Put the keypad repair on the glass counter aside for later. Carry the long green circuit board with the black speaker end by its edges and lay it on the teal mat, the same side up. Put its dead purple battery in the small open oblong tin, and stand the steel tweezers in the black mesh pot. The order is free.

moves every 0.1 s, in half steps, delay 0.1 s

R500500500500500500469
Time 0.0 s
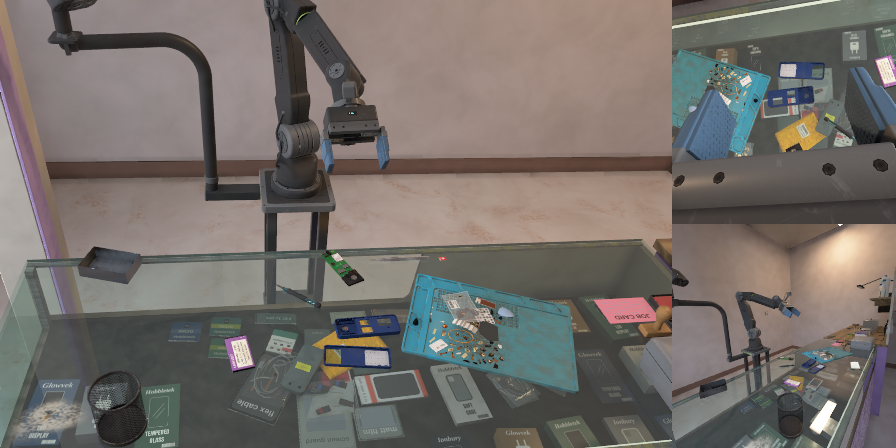C536 R519636483518557419402502480094

R489514492504504494500
R471536481507512483500
R460552473515522471500
R460552473519532462500
R464546475521536456500
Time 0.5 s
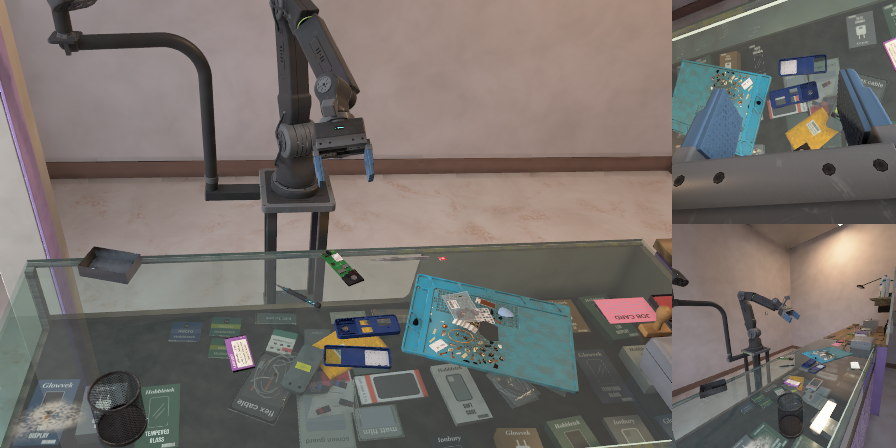C536 R513644479518560422402518491077

R464544477523538455500
R464544477524540457500
R464546477522540458500
R464546477522542458500
R464544477523542460500
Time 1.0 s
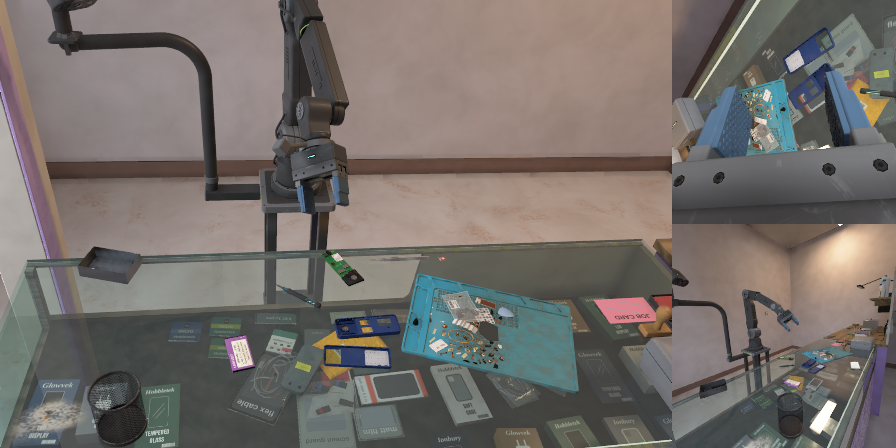C536 R504656473517568428420552531063

R464544477523542460500
R464544477521544461500
R465546479522546463500
R467544478523546464500
R466544476521546465500
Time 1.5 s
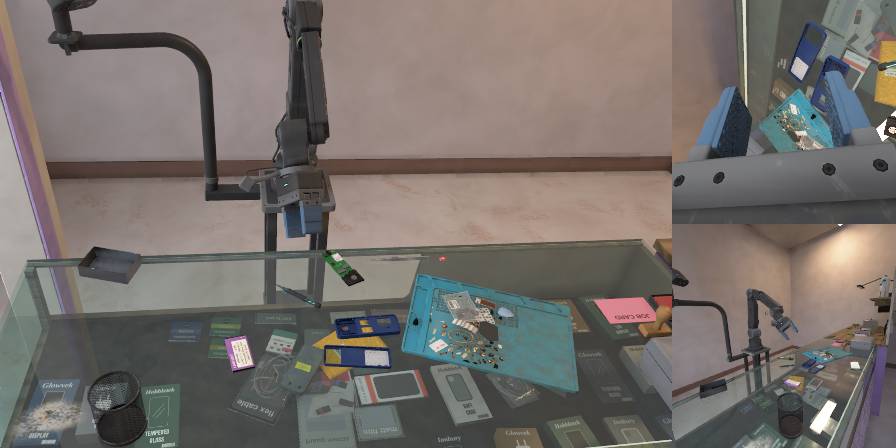C536 R495667467515576436462564567063

R464544477521546465500
R464544477521548465500
R465544479522548467500
R465546479521550470500
R465546479521550470500
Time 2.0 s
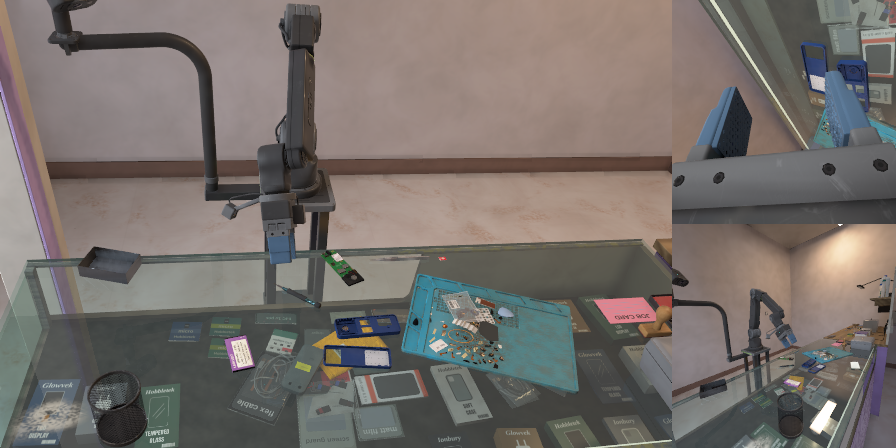C536 R486679461515582445514553584063

R466544476519550471500
R466544476520552472500
R465544479520552472500
R465544479521552474500
R467544478519554475500
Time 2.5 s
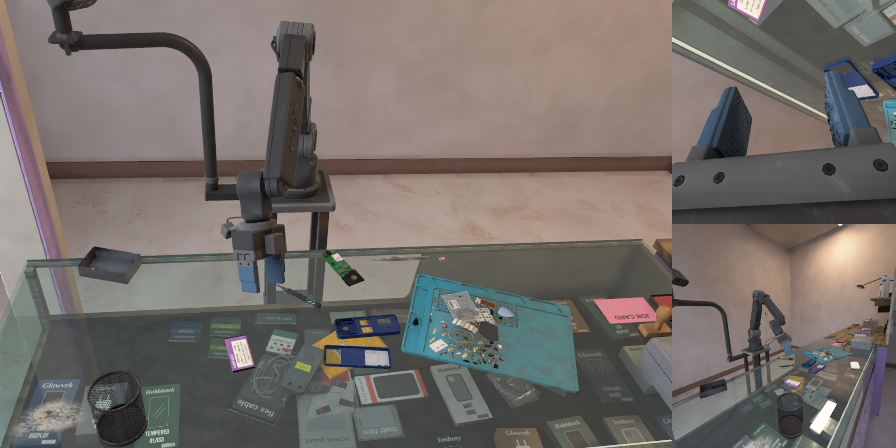C536 R476691455514588454562528573063

R467544478520554477500
R464550477518554478500
R461558475517552480500
R465564475513540485500
R479566479507522492500
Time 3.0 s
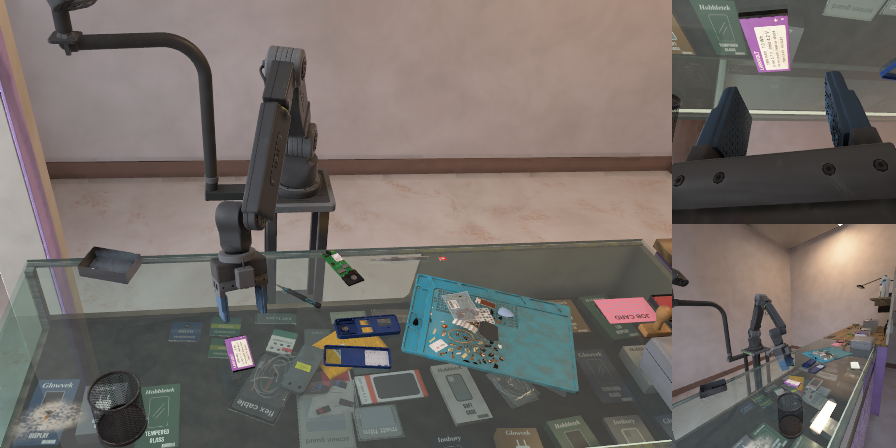C536 R467704449512592464592503538063

R489552487
R497524495500502500500
R499504498
hold
hold
R504516489500500500494
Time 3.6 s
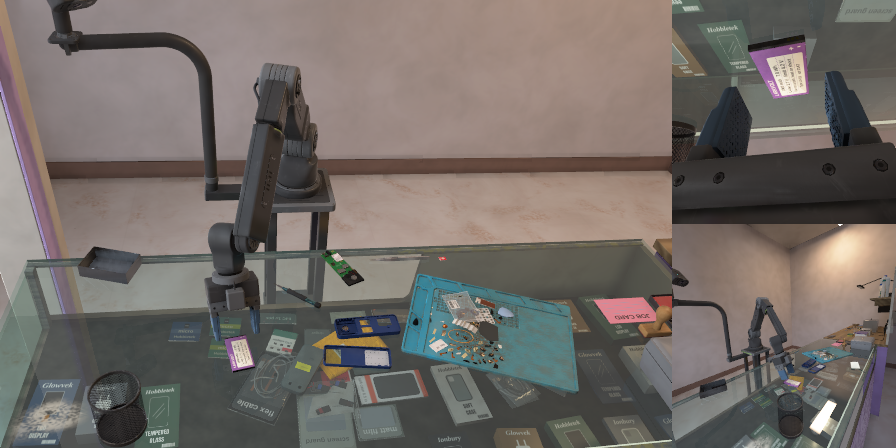C536 R465712447512593465595500532063

R506530481
R506534484
R503526492
R501518497
R499510498
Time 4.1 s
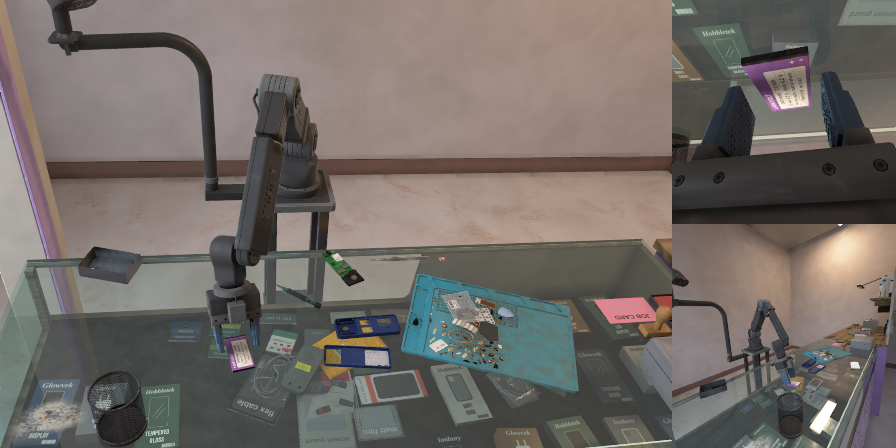C536 R466718444512593465595500532057

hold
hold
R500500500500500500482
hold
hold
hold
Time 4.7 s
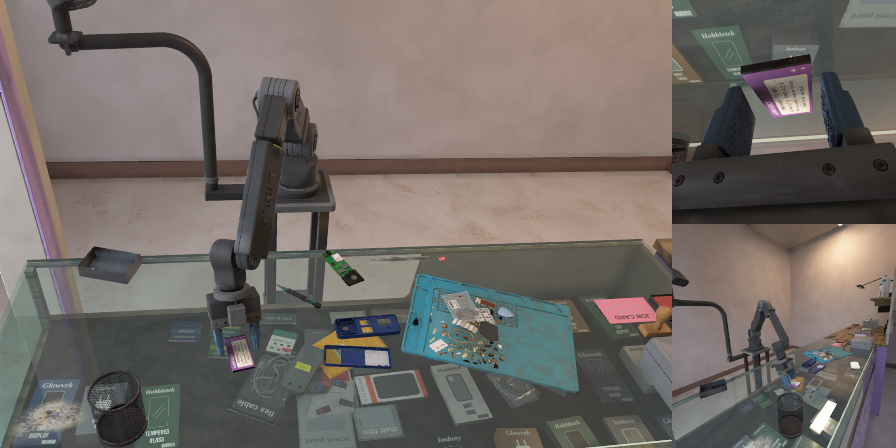C536 R466720444512593465595500532054

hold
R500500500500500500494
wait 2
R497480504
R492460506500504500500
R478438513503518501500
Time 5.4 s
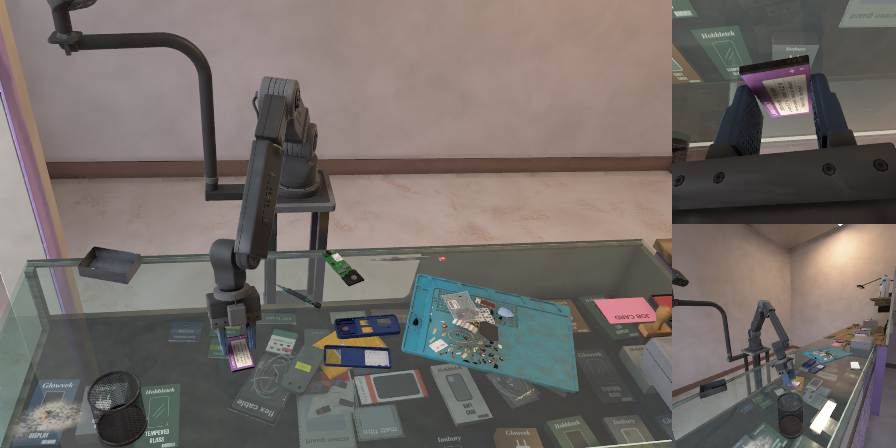C536 R466719444512593465595500532042

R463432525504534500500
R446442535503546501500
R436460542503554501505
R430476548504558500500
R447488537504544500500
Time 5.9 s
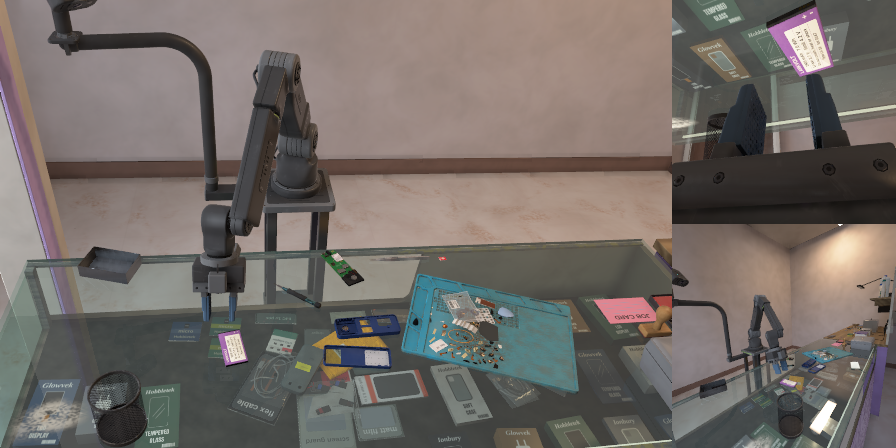C536 R455704451500594465600500501037

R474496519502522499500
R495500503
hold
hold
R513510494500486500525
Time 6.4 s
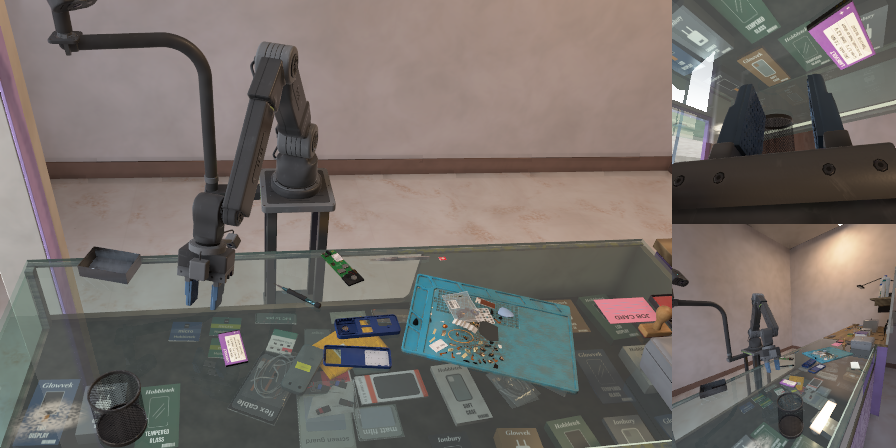C536 R448702456494594467598500481038

R526520490500472500500
R531526487500464500500
R531524487497462499500
R531524487497462499500
R531524487496462500500
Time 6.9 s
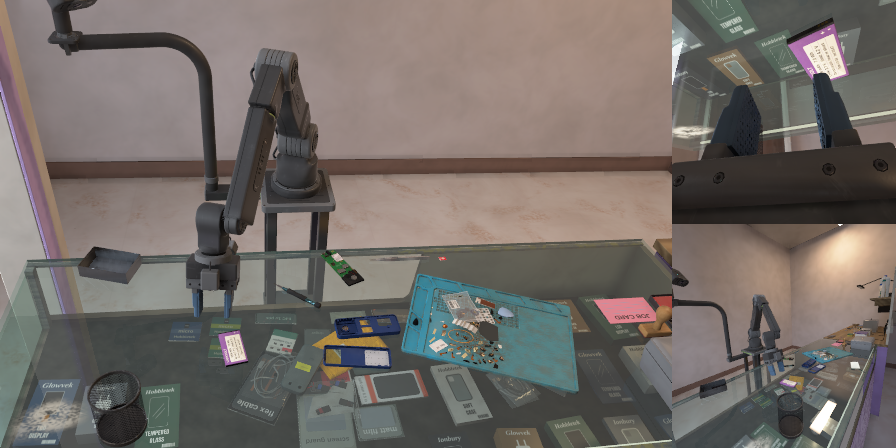C536 R454707453502594466600500504051

R531524487496464500500
R530524488496470500500
R518514491498482501500
R507504496
R502500499500498500500
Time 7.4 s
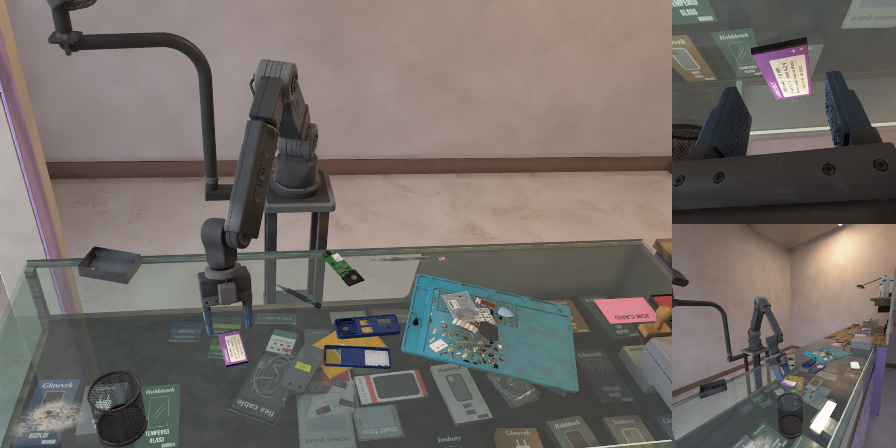C536 R461713450511593465595500531063

R500500500
hold
hold
R504514489500500500494
R507528479
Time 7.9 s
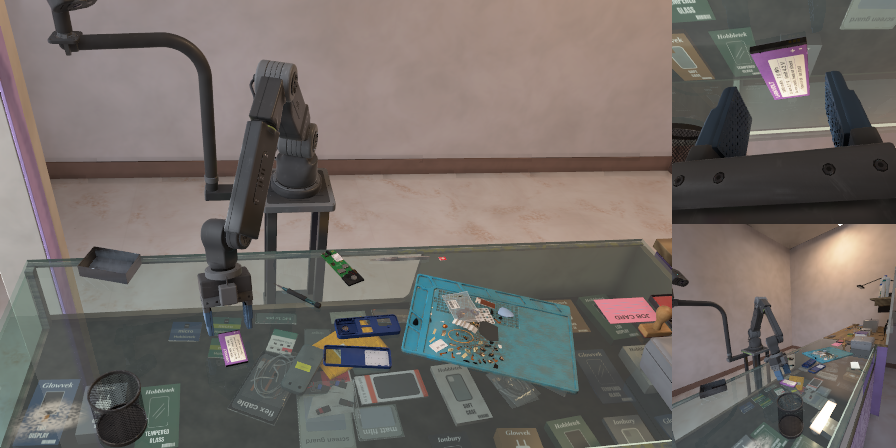C536 R461713450512593465595500532063

R506532481
R503526492
R501518497
R502510499
R500504500
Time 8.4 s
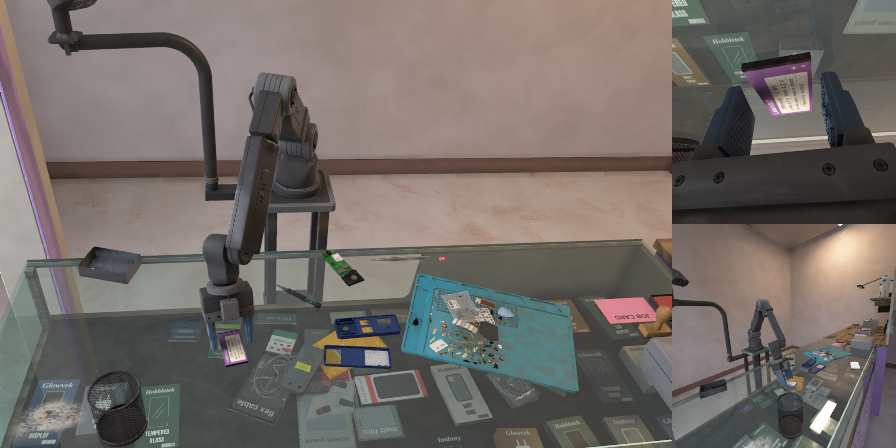C536 R462719447512593465595500532057

hold
hold
R500500500500502500481
hold
R500500500500500500500
hold
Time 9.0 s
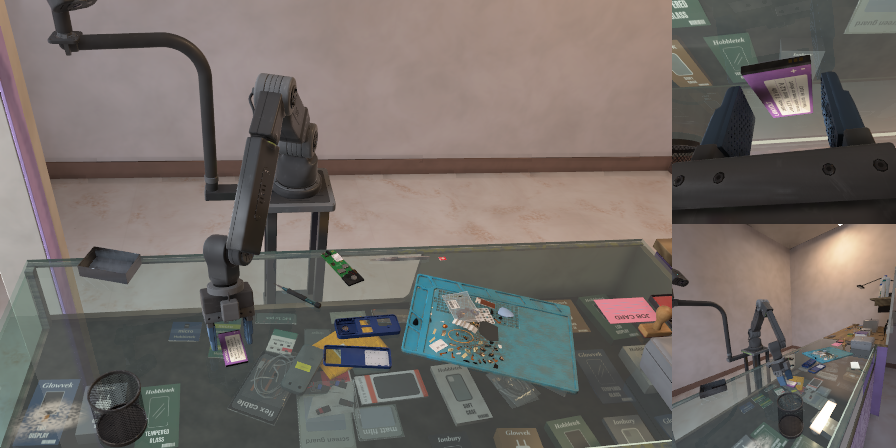C536 R462720447511593465595500531053

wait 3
R500500500500500500494
hold
hold
R496478502500502500500
R489456505500506500500
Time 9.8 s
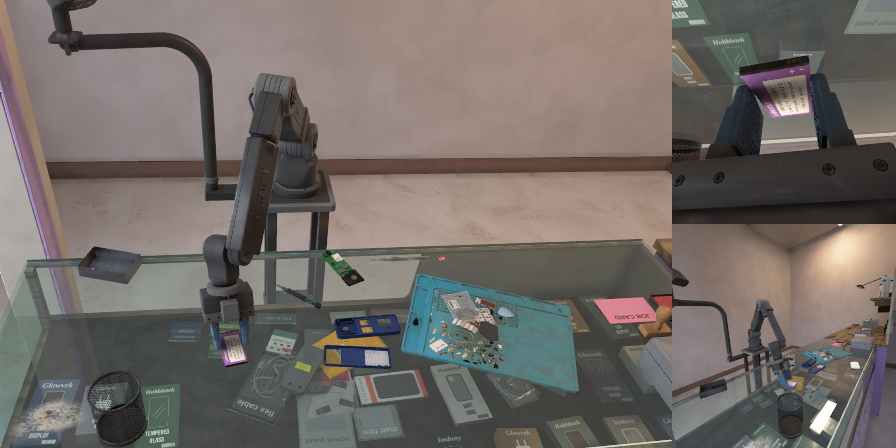C536 R462720447511593465595500531042

R468444516502524499500
R446448526504542500500
R428464531504554500500
R417482531504560500500
R415492530504564500500
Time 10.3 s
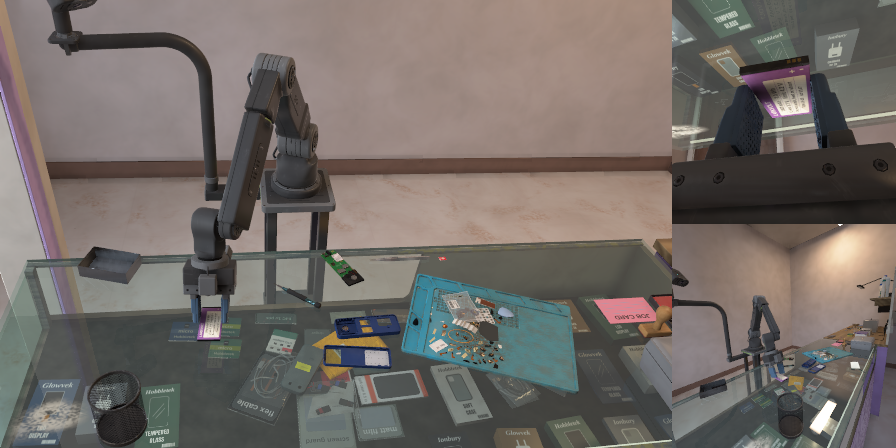C536 R450708452501594465600500500042

R416496532504564500500
R416498532504564500500
R417500536504564498500
R419500539504564498500
R422500545504564498500
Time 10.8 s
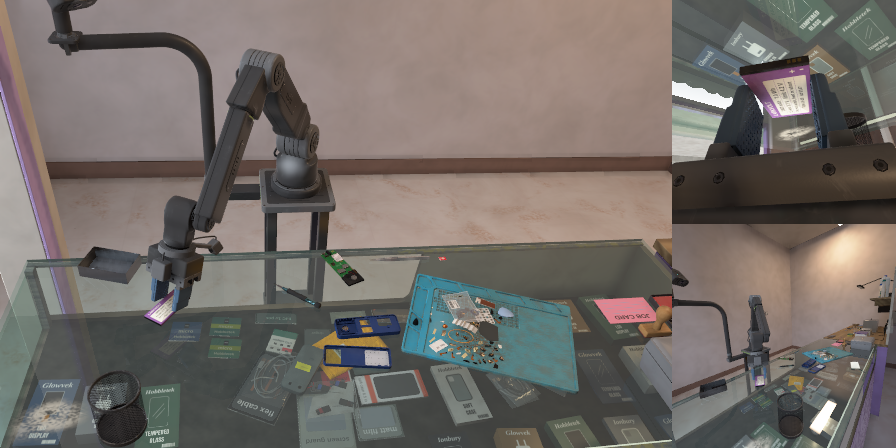C536 R428707461484595474584500446042

R426500549503564496500
R429500555503564496500
R432500557503562496500
R436500560503562496500
R440498565502564495500
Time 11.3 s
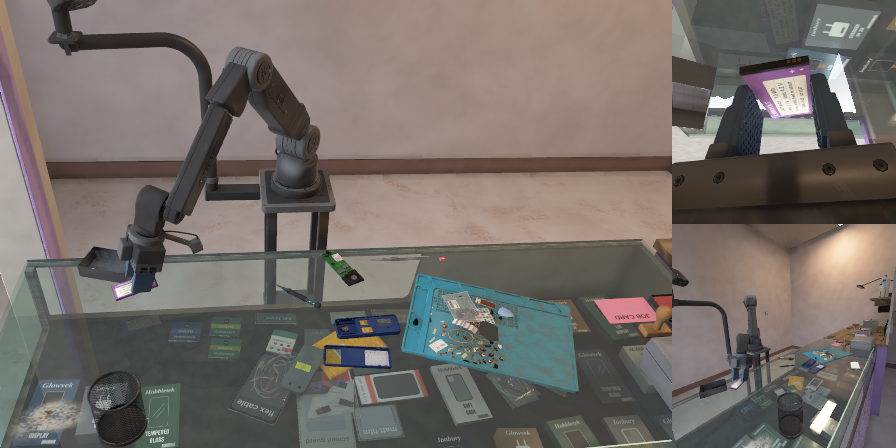C536 R409707475476596489542500409042

R442498568502564495500
R443500570500562496500
R441502571501558497500
R447506568501542497500
R455508558501522497500
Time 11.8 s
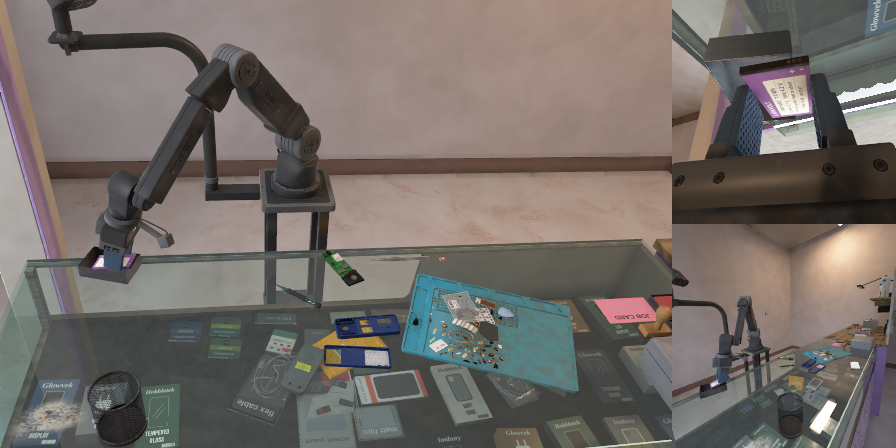C536 R394707493477597502488500401042

R473506536500508500500
hold
hold
hold
hold
R499520498
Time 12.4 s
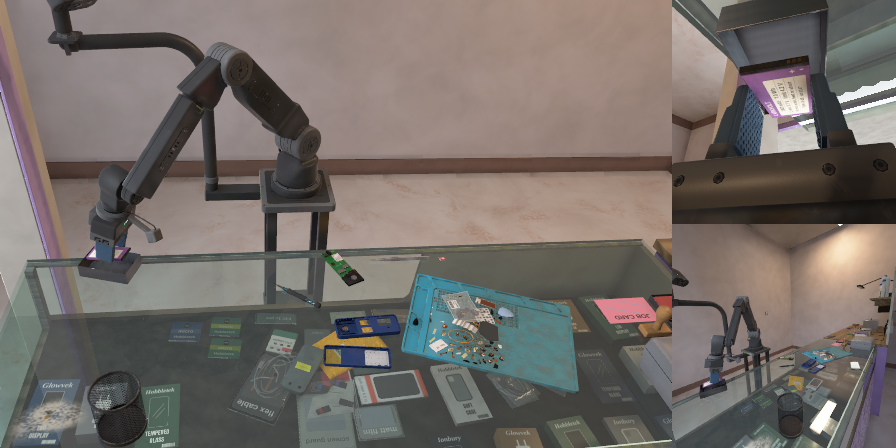C536 R389708500478597504482500402042

R499540498
R500544500
R500532500
R500522500
R500514500500500500510
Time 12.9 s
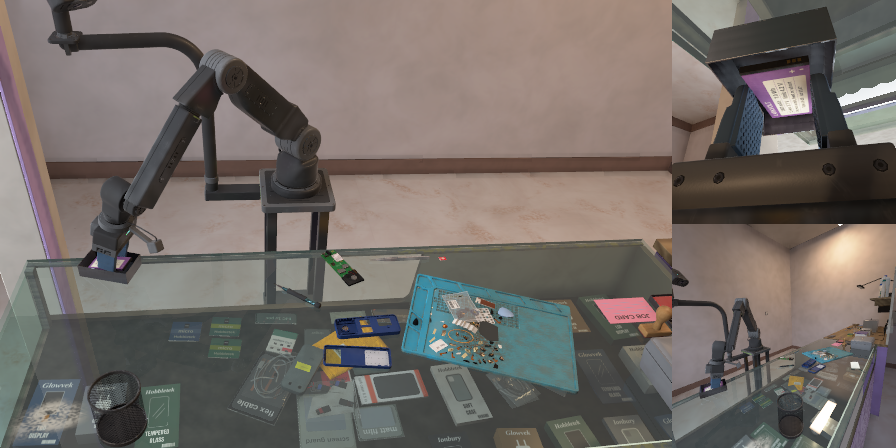C536 R389716499478597504482500402042

R500506500500500500504
hold
hold
hold
hold
